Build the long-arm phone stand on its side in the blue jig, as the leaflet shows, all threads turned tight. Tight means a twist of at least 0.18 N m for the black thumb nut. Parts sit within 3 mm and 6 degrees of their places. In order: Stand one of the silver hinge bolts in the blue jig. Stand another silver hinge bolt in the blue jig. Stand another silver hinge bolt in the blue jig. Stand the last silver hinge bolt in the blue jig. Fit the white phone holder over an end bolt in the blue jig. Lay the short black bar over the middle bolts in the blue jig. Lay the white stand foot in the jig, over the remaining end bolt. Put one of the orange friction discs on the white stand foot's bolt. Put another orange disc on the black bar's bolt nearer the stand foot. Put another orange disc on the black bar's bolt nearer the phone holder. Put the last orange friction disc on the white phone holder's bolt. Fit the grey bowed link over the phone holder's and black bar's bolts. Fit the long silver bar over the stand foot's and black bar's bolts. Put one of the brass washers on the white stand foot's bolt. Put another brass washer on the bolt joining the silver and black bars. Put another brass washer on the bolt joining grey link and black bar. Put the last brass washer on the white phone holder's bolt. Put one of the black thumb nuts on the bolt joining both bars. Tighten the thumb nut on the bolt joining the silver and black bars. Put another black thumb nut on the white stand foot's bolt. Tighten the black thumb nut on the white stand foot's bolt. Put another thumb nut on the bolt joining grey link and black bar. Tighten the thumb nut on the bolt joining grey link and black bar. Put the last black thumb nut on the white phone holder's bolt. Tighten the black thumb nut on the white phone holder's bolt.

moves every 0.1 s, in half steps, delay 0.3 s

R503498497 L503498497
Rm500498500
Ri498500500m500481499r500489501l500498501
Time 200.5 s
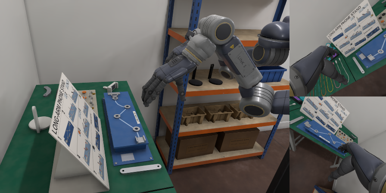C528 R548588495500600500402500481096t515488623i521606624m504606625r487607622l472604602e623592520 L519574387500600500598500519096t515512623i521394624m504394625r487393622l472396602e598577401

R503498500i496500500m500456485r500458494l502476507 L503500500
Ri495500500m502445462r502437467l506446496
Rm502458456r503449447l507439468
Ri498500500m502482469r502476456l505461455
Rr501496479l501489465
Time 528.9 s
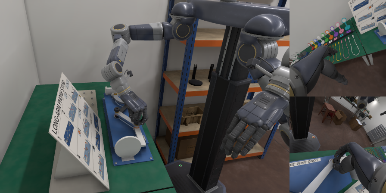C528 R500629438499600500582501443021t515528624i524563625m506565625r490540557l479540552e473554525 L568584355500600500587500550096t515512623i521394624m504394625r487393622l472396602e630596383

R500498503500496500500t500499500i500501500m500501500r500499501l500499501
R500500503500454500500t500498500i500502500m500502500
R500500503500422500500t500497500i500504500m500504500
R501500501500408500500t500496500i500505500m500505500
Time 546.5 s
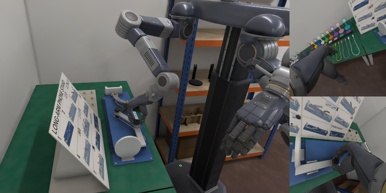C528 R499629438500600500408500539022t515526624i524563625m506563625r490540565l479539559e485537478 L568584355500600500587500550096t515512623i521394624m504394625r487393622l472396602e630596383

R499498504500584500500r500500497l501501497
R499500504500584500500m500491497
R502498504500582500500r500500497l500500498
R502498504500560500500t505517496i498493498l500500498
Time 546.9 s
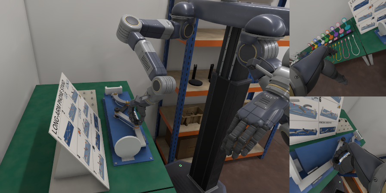C528 R499629438501600500441500581020t514528624i524562625m506563625r490540562l479539556e486543476 L568584355500600500587500550096t515512623i521394624m504394625r487393622l472396602e630596383

R500498503500526500500r500501497l500500498
hold
Rl500501498
hold
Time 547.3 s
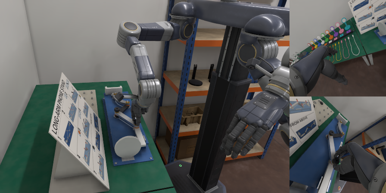C528 R499629438501600500480500598020t513527624i524562625m506563625r490540559l479540553e486547476 L568584355500600500587500550096t515512623i521394624m504394625r487393622l472396602e630596383

R500500503500524500500t506517495r499501499
R500500503500562500500
R500498503499586501500
R500500503500592500500r500501499l500501500
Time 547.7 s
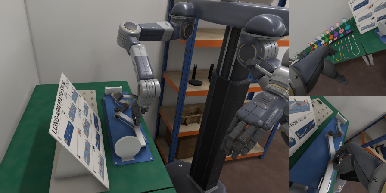C528 R499629438500600500482500598020t513528624i524562625m506563625r490541557l479541551e486547476 L568584355500600500587500550096t515512623i521394624m504394625r487393622l472396602e630596383

R500500503500590500500
R500498503500590500500
R502498504500592500500
R500500503499592501500t508517495r500501500e474524571
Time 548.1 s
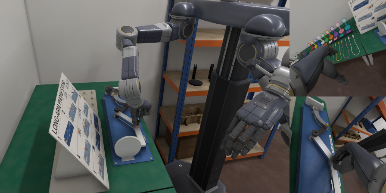C528 R499629438500600500552500585020t513528624i524562625m507563626r490542556l478542551e482553483 L568584355500600500587500550096t515512623i521394624m504394625r487393622l472396602e630596383

R500500503499592501500
R501498501500592500500t511517496i498492498m499490496
R501498501500568500500
R501498501499530499500
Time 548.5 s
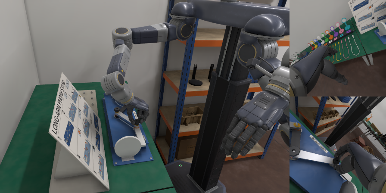C528 R499630438499600500595501532020t511528624i524562625m507564626r490543556l478542551e477557498 L568584355500600500587500550096t515512623i521394624m504394625r487393622l472396602e630596383

Ri498494498m499488495
hold
Rt505515495
R500498497499500501500t503508498i499497499m500494498
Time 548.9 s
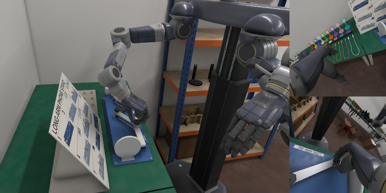C528 R499629439500600500600500502019t516529624i524560625m506565626r490543556l478542551e475558507 L568584356500600500587500550096t515512623i521394624m504394625r487393622l472396602e630596383

Rt499500500i500499500m500501500
Rt500498500i500501500m500502500
Rt500497500i500503500m500502500
R501500499t501496500i500503500m500503500
Rt500493500i500509500m500506500r500499502l500499502
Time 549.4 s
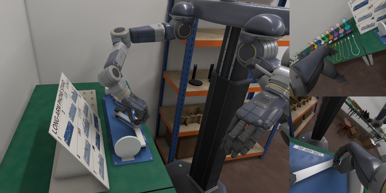C528 R499629439500600500600500501022t515527625i524562626m507566626r490543556l478542551e475558507 L568584356500600500587500550096t515512623i521394624m504394625r487393622l472396602e630596383

Rt500496500i499510499m500505499r500497504l501498503
Ri499507499r500498506l501498505
Ri500502500r500499504l500499504
hold
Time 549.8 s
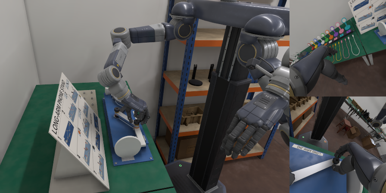C528 R499629438500600500600500501035t516521625i524571626m507572626r490542558l478541553e475558507 L568584355500600500587500550096t515512623i521394624m504394625r487393622l472396602e630596383

Rr500500502l500500502
Ri500499500r500500502
Rr500500502l501500502
Rr500500502
Rr500500502
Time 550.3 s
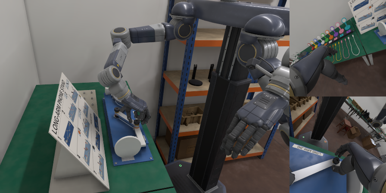C528 R499629438500600500600500502037t516521624i524572625m507573625r490541564l478539558e475558507 L568584355500600500587500550096t515512623i521394624m504394625r487393622l472396602e630596383

R500488503500502500500l500500501
R500470506500504500500
R493460523500514500500
R479462548500530500500t499499500i500501500
R464468570500546500500m500501500
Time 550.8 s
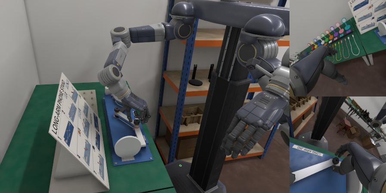C528 R499626438500600500600500500037t516521624i524572625m507573625r490541566l479539559e475556508 L568584355500600500587500550096t515512623i521394624m504394625r487393622l472396602e630596383

R456478582500556500500
R445486582500560500500t500499500i500501500
R435492576500558500500
R426498568500552500500
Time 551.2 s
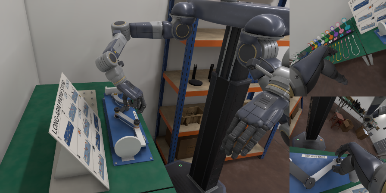C528 R493620449500600500596500474038t515520624i524573625m507573625r490541566l478539559e473553523 L568584355500600500587500550096t515512623i521394624m504394625r487393622l472396602e630596383

R420502562500550500500
R414506554500550500500
R412508550500548500500
R410510546500546500500
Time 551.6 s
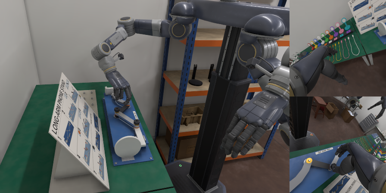C528 R475619467500600500573500432039t515520624i524574625m507574625r490541566l478539559e480551552 L568584355500600500587500550096t515512623i521394624m504394625r487393622l472396602e630596383

R407512540501544501500
R407516538501542501500
R408518536500542500500
R407520535500542500500
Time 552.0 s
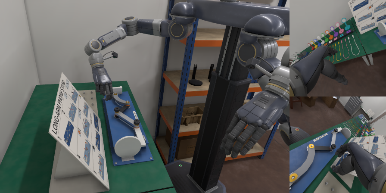C528 R455621477500600500544500410039t515520624i524574625m507574625r490541566l478539559e484551559 L568584356500600500587500550096t515512623i521394624m504394625r487393622l472396602e630596383

R408522533500540503500
R411526536500540503500
R414530541500538500500
R421532540501536501500
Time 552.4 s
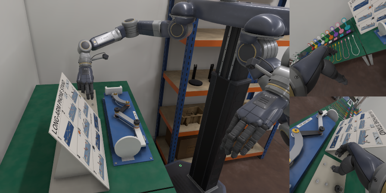C528 R436625484501600500517500401039t515520624i524574625m507574625r490541566l478539559e484554558 L568584356500600500587500550096t515512623i521394624m504394625r487393622l472396602e630596383

R434536535501534501500
R449534527500528503500
R467532519500522503500
R484520512501514501500
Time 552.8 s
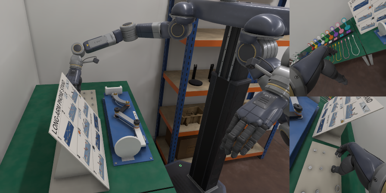C528 R416634493501600500485500401039t515520624i524574625m507574625r490541566l478539559e482560552 L567584356500600500587500550096t515512623i521394624m504394625r487393622l472396602e630596383

R496508504500506500500
hold
hold
hold
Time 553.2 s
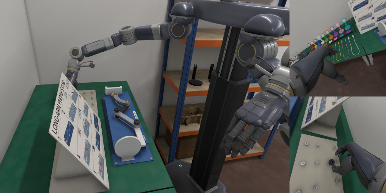C528 R411639496501600500473500404039t515520624i524574625m507574625r490541566l478539559e481563549 L568584356500600500587500550096t515512623i521394624m504394625r487393622l472396602e630596383

hold
hold
R503496500
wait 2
R503502500
R504514501
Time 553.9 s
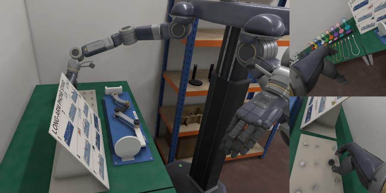C528 R411638496500600500474500404039t515520624i524574625m507574625r490541566l478539559e481563549 L568584356500600500587500550096t515512623i521394624m504394625r487393622l472396602e630596383

R503528503
R503532503499500501500
R503528500
R501520501
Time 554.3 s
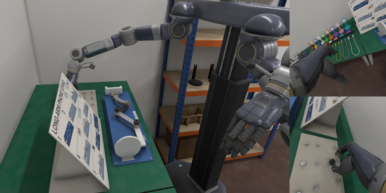C528 R411641496500600500474500404039t515520624i524574625m507574625r490541566l478539559e482563549 L568584356500600500587500550096t515512623i521394624m504394625r487393622l472396602e630596383

R503514500
hold
hold
Rt500505500i500495500m500496500
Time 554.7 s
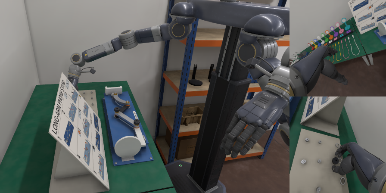C528 R411647496500600500474500404039t515520624i524574625m507574625r490541566l478539559e482568546 L567584356500600500587500550096t515512623i521394624m504394625r487393622l472396602e630596383

Rt500506500m500495500
Ri500495500m500495500
Rt500505500i500494500m500495500
Rt500504500i500495500m500495500
Rt500504500i500494500m500495500
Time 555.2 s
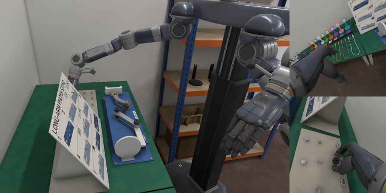C528 R411647496500600500474500404030t515524624i524570625m507570625r490541566l478539559e482568546 L568584356500600500587500550096t515512623i521394624m504394625r487393622l472396602e630596383

Rt500499500i500499500m499494500
Rt500502499i499498499m499499499
Rt501507498i499497499m499498498r500500499l500500499
Rt501511498i499495499m500497498r500500497l501500497
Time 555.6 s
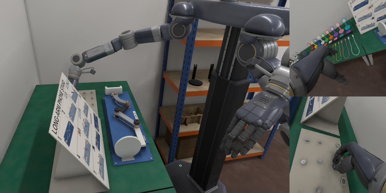C528 R411647496500600500474500404023t515527625i524565626m507566626r490541566l478539559e482568546 L568584356500600500587500550096t515512623i521394624m504394625r487393622l472396602e630596383

Rt501509498
Rt500508498m500495498r500500497
Ri499494498r500500497l501500498
Rl500500498
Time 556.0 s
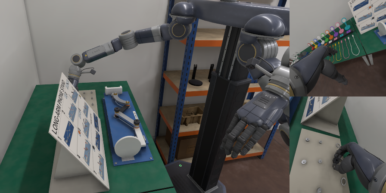C528 R411647496500600500474500403022t515528624i524565626m506566625r490541565l479539558e482568546 L568584355500600500587500550096t515512623i521394624m504394625r487393622l472396602e630596383

Rt500507499i499496499m500497500r500500497l500500498
R503496500t500506499m500498500r500500497l500500498
R503482500500498500500r500501498l500501498
R504466501500494500500
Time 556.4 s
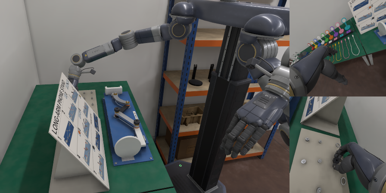C528 R411647496500600500474500404021t515528624i524564625m506565625r490540561l479540555e482568546 L567584356500600500587500550096t515512623i521394624m504394625r487393622l472396602e630596383

R517446499500482500500r499502499
R534432495500472500500
R558430493500464500500
R580436489500458500500t501507498i500496499m500497499
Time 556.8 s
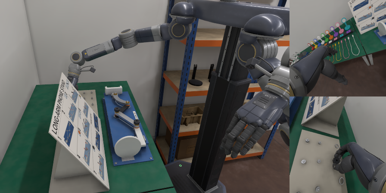C528 R411644496500600500476500403022t515528624i523564626m507565625r490541559l479540553e482566548 L567584356500600500587500550096t515512623i521394624m504394625r487393622l472396602e630596383

R596450486500454500500t501508498
R603462485501454499500t501509498i500495499m500496499r500500499l500501499
R605472484500456497500r500501498
R607480483499456499500l500501499
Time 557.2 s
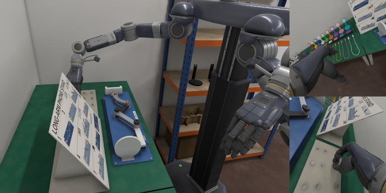C528 R425628494499600500506500400022t515528624i524564626m507565625r490542558l479541553e485556559 L568584356500600500587500550096t515512623i521394624m504394625r487393622l472396602e630596383

R608486484499454499500l500500499
R610490483500454497500
R610496483501456499500
R608500484500456500500e504506504
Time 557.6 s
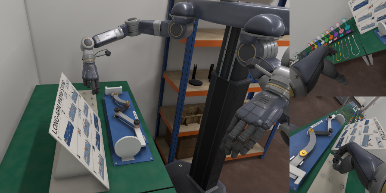C528 R446623491499600500536500407021t515528624i524564626m507565626r490543557l478542552e488553564 L568584356500600500587500550096t515512623i521394624m504394625r487393622l472396602e630596383

R600504485499460499500t501507498e501506501
R587506487499464499500t501506499i499496499m500497499e495506493
R567510491500472500500t501507498r500500501
R548510495501480499500t500506499l501500501
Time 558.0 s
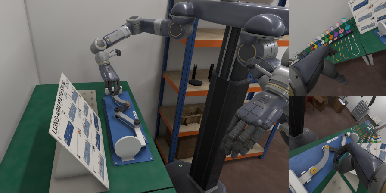C528 R473622487499600500569501428021t515528624i524564626m507565626r490543556l478541551e490552567 L568584355500600500587500550096t515512623i521394624m504394625r487393622l472396602e630596383

R525506496i499497499r500499501
R508500500499498499500r500499501
Rl500500501
hold
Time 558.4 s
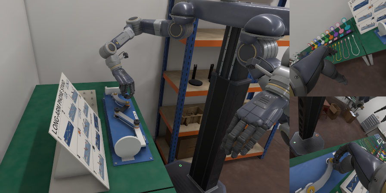C528 R486624485500600501582501442022t515528624i524564626m507565626r490543557l478541552e489552565 L568584355500600500587500550096t515512623i521394624m504394625r487393622l472396602e630596383

R501500501
R501506501
R501510501
R500510500
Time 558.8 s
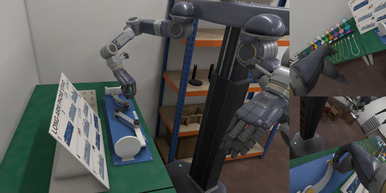C528 R486624485500600500582500442022t515528624i524564626m507565626r490542558l478541553e489553566 L568584356500600500587500550096t515512623i521394624m504394625r487393622l472396602e630596383

R500508500
R501508501
R501508501
R501508501
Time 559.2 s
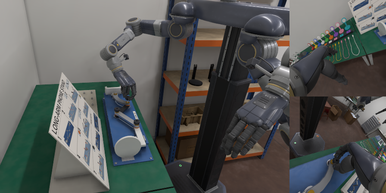C528 R486626485500600500581500442022t515528624i524564626m507565626r490542558l478541553e489554565 L568584355500600500587500550096t515512623i521394624m504394625r487393622l472396602e630596383

R501508501
hold
hold
hold
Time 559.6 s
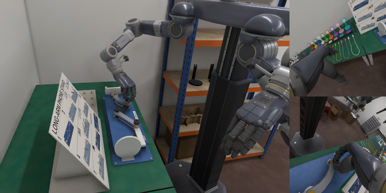C528 R486628485500600500581500442022t515528625i524564626m507565626r490542558l478541553e489555565 L568584355500600500587500550096t515512623i521394624m504394625r487393622l472396602e630596383

R501500501t501510497i499495498m499496498
R501502501500506500500t501512497i499494498m499495498r500501499l501500499
R501502501500538500500t501513497i499493498m499494498
R501500501501572501500t501512497r500501498
R501500501500588500500t502514497m500494498l500500499
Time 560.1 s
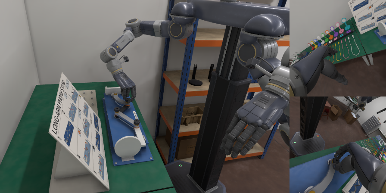C528 R486628485500600500580500441021t515528624i524564625m506564625r490542558l478541553e489555565 L568584355500600500587500550096t515512623i521394624m504394625r487393622l472396602e630596383

R501500501500590500500t502516496i499492498m500493497e551478551
R500500500500578500500t502517495i499491498m500492497
R500502500500564500500
R500502500500556500500t502514496i498493498m500494498e491432495
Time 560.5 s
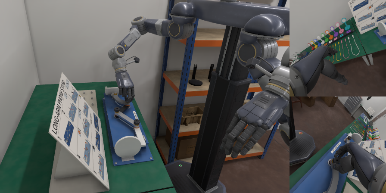C528 R486629485500600501539501408020t514529624i524563625m506564625r490543556l478541551e497553574 L568584356500600500587500550096t515512623i521394624m504394625r487393622l472396602e630596383

R501500501499532501500t501505499i499498499m500498499
R501500501499500501500t500499500i500501500m500501500
R500502503500468500500t500498500i500502500m500502500e506542505
R500500503500442500500t500497500i500503500m500503500
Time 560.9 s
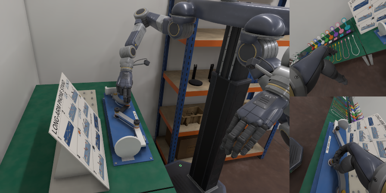C528 R486628485500600500493500400021t514528624i524563625m506564625r490543556l478541551e500540577 L568584355500600500587500550096t515512623i521394624m504394625r487393622l472396602e630596383

R501498501500428500500t500496500i500504500m500504500
R501498499500414500500t500496500i500506500m500505500r500500503l501498502
R503500500500400500500r500499504l501498505e446532443
R503500500500394500500r500496505l501498505
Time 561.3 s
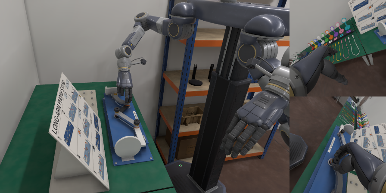C528 R486629485500600500523500403026t514526624i524566625m506567625r490543556l478541551e501547578 L568584356500600500587500550096t515512623i521394624m504394625r487393622l472396602e630596383

R501500501500392500500r500498505
R501500501500392500500t501500500r500500504l500500502
R501498501500392500500r500501503l500500502
R502498504501394501500r500500502
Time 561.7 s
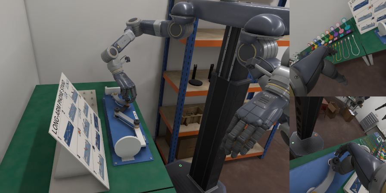C528 R486629485500600500584500446034t514522624i524571626m506571625r490540561l479539556e490554566 L567584355500600500587500550096t515512623i521394624m504394625r487393622l472396602e630596383

R502500504501394501500r500500502l500500502
R501500501500394500500
R501500501500394500500t500504500i499496500m500497500r500500501
R500498503500394500500t500505500i499494500m500495500
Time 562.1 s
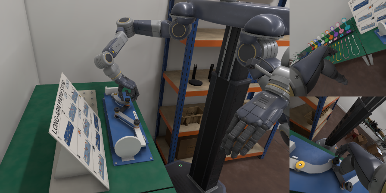C528 R486629485500600500597500525034t515522624i524572626m506571625r490541565l479539558e478552546 L568584355500600500587500550096t515512623i521394624m504394625r487393622l472396602e630596383

R500498503500398500500t500505500i500494500m500495500
R501500501500434500500t500505500i500494500m500495500
R501500501t499500500i500494500m500495500
R500500503500498500500i500494500m501500500
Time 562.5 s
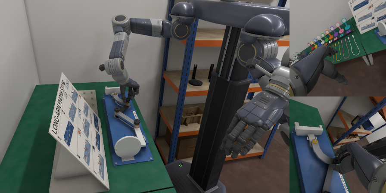C528 R486628485500600500539500592025t515526624i523566626m506567625r490541566l478539559e473546526 L568584355500600500587500550096t515512623i521394624m504394625r487393622l472396602e630596383

Rt500506498i500498499m500498499
R501500501t501515496i499497498m500497498r500500497l501501498
Rt502517496i499496498m499494498
Rt501512497m500495498r500500497l501500497
